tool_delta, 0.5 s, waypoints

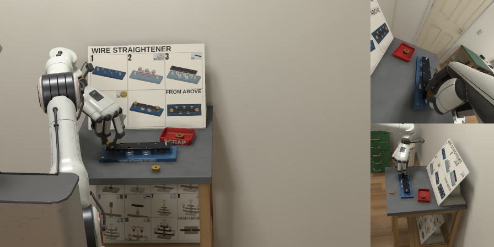R -289 934 1776, 1 100 1, 87 -1 -50, 13, tips 21 48 176, 36 81 178, 8 83 177, -14 61 79, -31 59 72. Camera 994, -2 45 90, 100 4 0

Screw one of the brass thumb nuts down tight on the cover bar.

R501500500500500511487t501504498i499498499m500499499r500500499l501499500
